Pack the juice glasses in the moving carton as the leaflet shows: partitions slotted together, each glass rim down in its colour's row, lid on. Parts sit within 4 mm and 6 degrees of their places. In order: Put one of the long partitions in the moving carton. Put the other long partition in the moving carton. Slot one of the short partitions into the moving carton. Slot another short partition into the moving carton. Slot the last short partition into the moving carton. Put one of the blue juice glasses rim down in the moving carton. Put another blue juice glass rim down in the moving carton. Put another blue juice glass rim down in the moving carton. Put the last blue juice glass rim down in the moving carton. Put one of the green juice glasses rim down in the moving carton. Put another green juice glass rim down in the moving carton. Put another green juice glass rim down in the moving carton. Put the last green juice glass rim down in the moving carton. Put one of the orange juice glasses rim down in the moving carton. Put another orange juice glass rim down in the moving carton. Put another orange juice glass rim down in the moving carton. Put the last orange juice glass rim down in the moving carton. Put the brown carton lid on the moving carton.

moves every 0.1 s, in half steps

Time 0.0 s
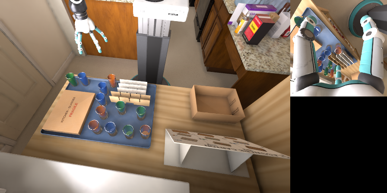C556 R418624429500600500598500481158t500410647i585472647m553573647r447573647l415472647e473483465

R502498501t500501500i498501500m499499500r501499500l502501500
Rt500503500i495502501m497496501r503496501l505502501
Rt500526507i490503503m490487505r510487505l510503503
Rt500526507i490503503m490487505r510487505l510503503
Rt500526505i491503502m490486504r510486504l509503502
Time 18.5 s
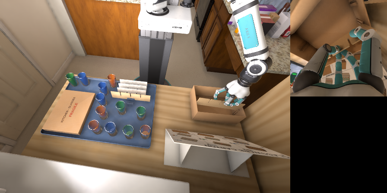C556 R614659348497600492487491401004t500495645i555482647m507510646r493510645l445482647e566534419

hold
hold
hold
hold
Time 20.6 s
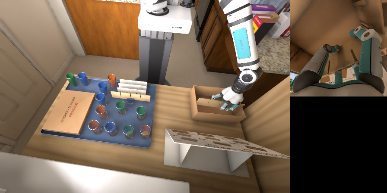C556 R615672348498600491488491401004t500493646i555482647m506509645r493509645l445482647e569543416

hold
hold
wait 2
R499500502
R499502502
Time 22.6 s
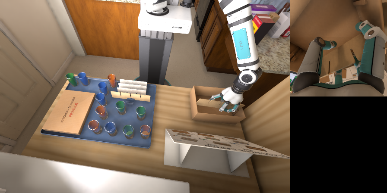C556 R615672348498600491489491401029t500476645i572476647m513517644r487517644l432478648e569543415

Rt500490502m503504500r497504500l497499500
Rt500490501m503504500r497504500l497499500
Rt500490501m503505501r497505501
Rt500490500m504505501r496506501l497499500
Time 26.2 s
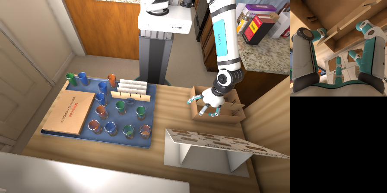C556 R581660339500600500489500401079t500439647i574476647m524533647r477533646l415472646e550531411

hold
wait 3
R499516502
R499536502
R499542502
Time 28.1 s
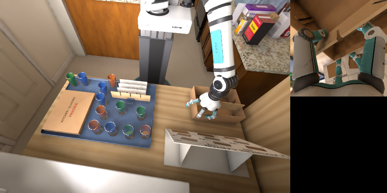C556 R581670339500600500489500401072t500443647i574476647m522530647r478530646l415472646e551537408

Rt500502500
Rt500503500
Rt500503500
Rt500503500
hold
Rt500502500r500499500
Rt500501500
Rt500500499m499499500r500498501
Rt500502499m497496499r501495500
Rt500503500m497496500r502494500
Rt500505500r503493499
Rt500507500m498496499r504493498
Rt500508500r505494497
Rt500510500
Rt500510500r504496497
Rt500510499m499496498r503496497
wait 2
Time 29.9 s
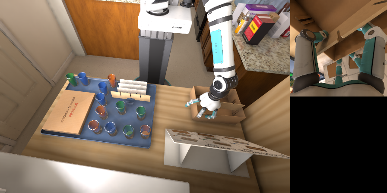C556 R581670339500600500489500401068t500445647i574476647m521529647r481529646l415472646e551537408

R499500502
R499504502
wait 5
Rt500506499m500498500r498498501
Rt500509498m500497501r497496501
Rt500513498r497495502
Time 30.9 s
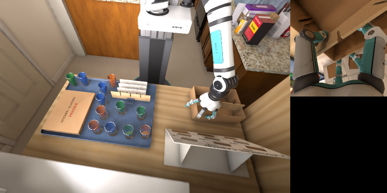C556 R581670339500600500489500401069t500446647i574476647m521530647r479530647l415472646e551537408

Rt500516497m499495500r497493500
Rt500518497m499493499r499492499
Rt500519497m498492498r500490497
Rt500493501m500501499r503502498
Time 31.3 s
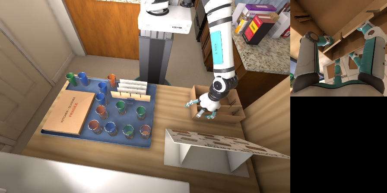C556 R581671339500600500489500401051t500463644i574476647m520524646r477523646l415472646e551538408

Rt500483503r504507499
Rt500483502r502506500
Rt500495500r500502500
Rt500502500
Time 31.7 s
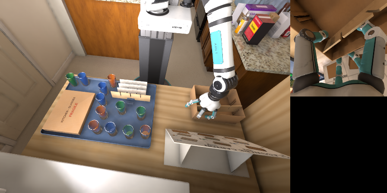C556 R581670339500600500489500401066t500446646i574476647m520528646r480529646l415472646e551537408

hold
R498496503i501499500
R497484501
R498468499
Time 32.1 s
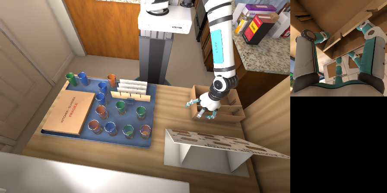C556 R581668339500600499489499401065t500449647i574476647m520528646r480529646l415472646e551537408

R500448500
R507440504
R538456509501498498500i499501500
R569482515505494496500
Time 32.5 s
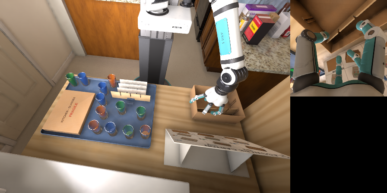C556 R587659340501600500490500401065t500449647i574476647m520528646r480529646l415472646e551531411

R584498518507492497500
R587500518505492496500
R583502520505494496500
R575500517505494496500
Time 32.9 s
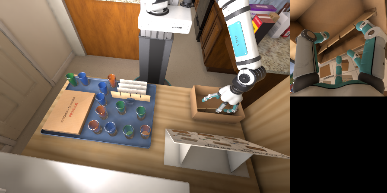C556 R604659343503600504495504400065t500449647i574476647m520528646r480529646l415472646e559537412

R560500514505494496500
R541500511
R520498506
hold
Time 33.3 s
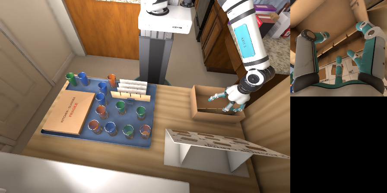C556 R614660345504600507497507400065t500449647i574476647m520528646r480529646l415472646e564541413

hold
hold
hold
Rt500512500i491503501m496495501r503494501l503501500
Rt500508504i486504501l512504503
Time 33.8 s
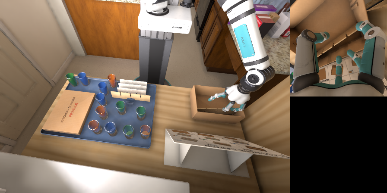C556 R614660345504600507497507400064t500449647i573476647m520528646r480529646l415472646e564541413

Rt500508504i487504501m496495501r503494501l512504503
Rt500508503i490503500m496495501r504495501l512504503
Rt500513500i492503499m496494500r504495500l509503501
Rt500516499i495502499m495493499r505493499l507502500
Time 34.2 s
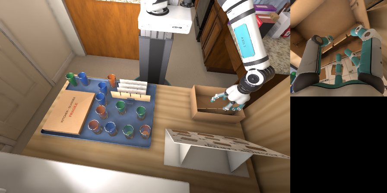C556 R614660345504600507497507400042t500464651i557481647m515521648r485521648l430477650e564541413

Rt500517498r504494499l505502500
Rt500516496m497496499l505502499
Rl505502499
Rt500505498l505501499
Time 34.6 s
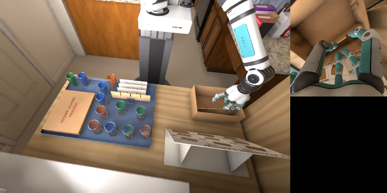C556 R614660345504600507497507400019t500484647i555482647m511515647r489515647l437480649e564541413

Rl505501499
Rl505501499
R498502503497500501500
R499520504489498502500l503501499
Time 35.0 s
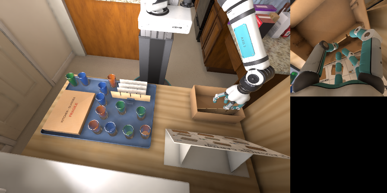C556 R614660345504600506497506400018t500486647i555482647m511515647r489515647l442481648e564541413

R502540504479498505500l503501499
R501548506479500505500
R501546506483500503500
R501540503489500502500
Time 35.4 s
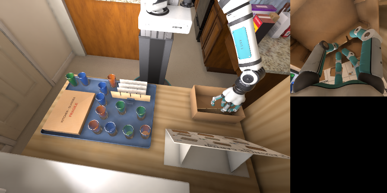C556 R614670345501600493498493400018t500486646i555482647m511515647r489515647l446482647e567543414

R498532503
R499518502
hold
R498498503
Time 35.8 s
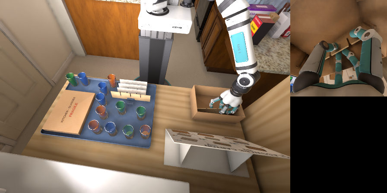C556 R614675345500600491498491400018t500486646i555482647m511515647r489515647l446482647e568546414

hold
hold
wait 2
Rt500506499m496495498r504495498
hold
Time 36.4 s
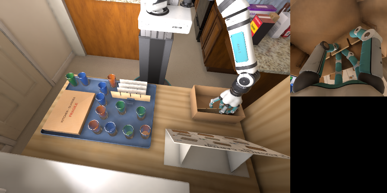C556 R614675345500600491498491400015t500487646i555482647m510514646r490514646l446482647e568546414

Rt500507499m496495498r504495498
Rt500506499m496495498r503495498
Rt500506498m496495497r504495498
Rt500507497m496494496r504495497
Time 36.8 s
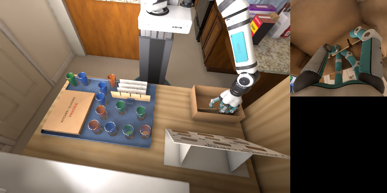C556 R614675345500600491498491400005t500493646i555482647m507509645r493510645l446482647e568546414

Rt500509496r504495497
Rt500510495
Rt500510494
Rt500509493
Rt500507494
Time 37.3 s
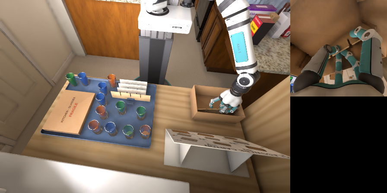C556 R614675345500600491498491400004t500494646i555482647m507510645r493510646l446482647e568546414

hold
R499496502
R499492502
R498484503
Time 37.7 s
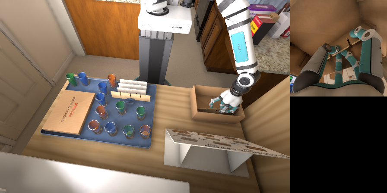C556 R614674345500600491498491400004t500494645i555482647m507509645r493510645l446482647e568545414

R498474503498502499500
R499464504
R499452504500502500500
R498448506502504501500
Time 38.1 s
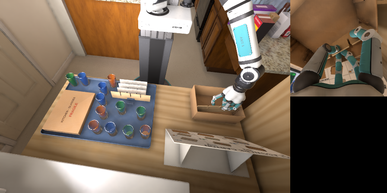C556 R614666346500600490496490401004t500494645i555482647m507509645r493510645l446482647e567540416

R499448504
R498452503
R498460503
R497472505500502500500
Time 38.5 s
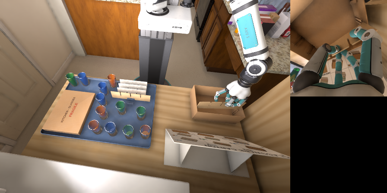C556 R614657346500600491495491401004t500494645i555482647m507509645r493510645l446482647e565534418

R500482507500506500500
R500492510500510500500
R500498510500510500500
R499500509500508500500
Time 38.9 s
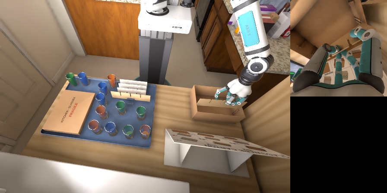C556 R614656348499600491489491401004t500494645i555482647m507509645r493510645l446482647e565532419

hold
hold
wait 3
R498500503500504500500
R498504506500506500500
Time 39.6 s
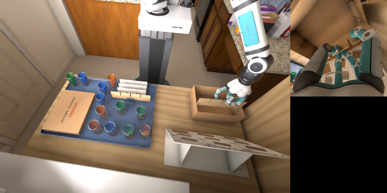C556 R614656348499600491487491401004t500494645i555482647m507509645r493510645l446482647e565532419

R499504504
R498504503
hold
hold
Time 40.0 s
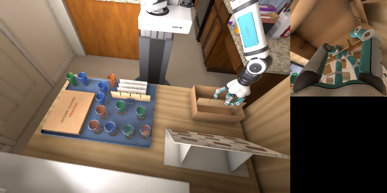C556 R614658348499600491485491402004t500494645i555482647m507509645r493510645l446482647e566533419

hold
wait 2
R499500502502500501500
R499502502502500504500
R499504502
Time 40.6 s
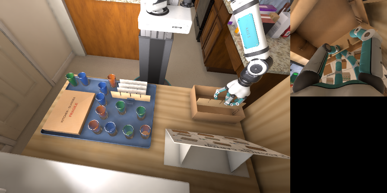C556 R614658348497600492485492401004t500494645i555482647m507509645r493510645l446482647e566534419

R499502502
R498500503
R499500504
R499500502
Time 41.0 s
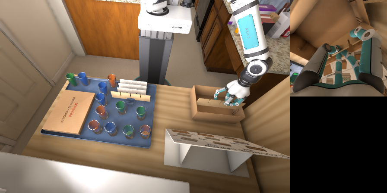C556 R614659349497600492485492401004t500494645i555482647m507509645r493510645l446482647e567535418

R499502502
R497502501
R498504503
hold
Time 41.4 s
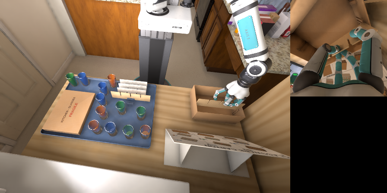C556 R614660348497600492485492401004t500494645i555482647m507509645r493510645l446482647e567535418

hold
hold
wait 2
R499514502
R499532502
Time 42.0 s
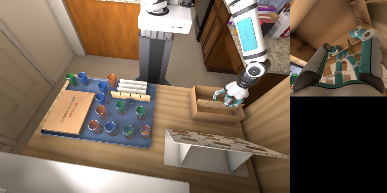C556 R614663349497600492485492401004t500494645i555482647m507509645r493510645l446482647e567536418

R499540502
R499538502
R499536502
R498534503
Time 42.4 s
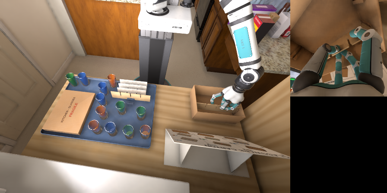C556 R614672348497600492485492401004t500494645i555482647m507509645r493510645l446482647e569542416

R498526503
R499518502
R499506502
hold
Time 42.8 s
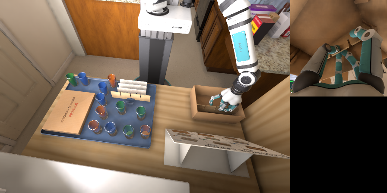C556 R614675348497600492485492401004t500494645i555482647m507509645r493510645l446482647e569546415

R496500502
hold
Rt500495500m502503500r498503500
hold
Rt500495500m502503500
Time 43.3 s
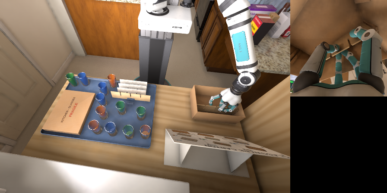C556 R614675348497600492485492401010t500490645i555482647m508511645r492512645l446482647e569546415

Rt500496500m502503500r498503500
Rt500497501m503504501r497504501
Rr498503501
Rt500499501m501501501r499501501
Rt500500501m500500501
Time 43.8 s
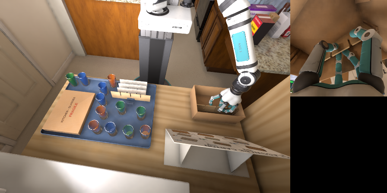C556 R614675348497600492485492401018t500486646i555482647m511515646r489515646l446482647e569546415

hold
Rm500500501
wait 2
R499474502
R498450503
R493436503
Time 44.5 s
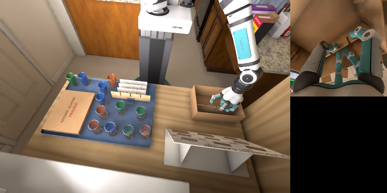C556 R614670348497600492485492401018t500486646i555482647m511515647r489515646l446482647e568542416

R485438504
R464444507
R439458512503500499500
R411478517
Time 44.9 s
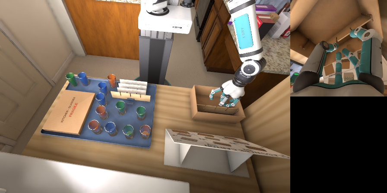C556 R609660349497600492485492401018t500486646i555482647m511515647r489515646l446482647e563531418

R390496520
R382502521503500499500
R379504522
R379504522
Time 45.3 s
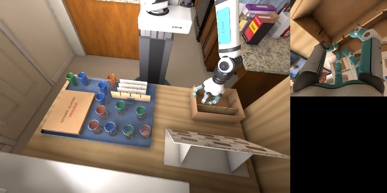C556 R582659354498600494485494401018t500486646i555482647m511515647r489515646l446482647e551521418

R382504521503498499500
R382504521
R381504523
R382504521502500501500
